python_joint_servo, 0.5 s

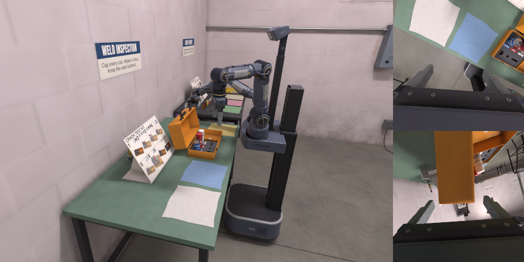R joints 4 62 -18 54 62 92 71, 613 -115 231, -7 94 -33, -97 1 23, 108. L joints 18 6 -32 70 -9 89 -29, 296 569 402, 0 0 -100, 36 -93 0, 110. Torso joints 568. Base. Camera 148 1643 804, 21 -89 -40, -97 -24 2
right.servo_j([0.076, 1.084, -0.311, 0.943, 1.076, 1.610, 1.248])
right.gripper.move(0.108)
left.servo_j([0.321, 0.113, -0.554, 1.219, -0.164, 1.559, -0.514])
left.gripper.move(0.110)
torso.move(0.568)
base.move(0.000, 0.000, 0.000)

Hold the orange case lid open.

right.servo_j([0.042, 1.120, -0.296, 0.939, 1.086, 1.566, 1.277])
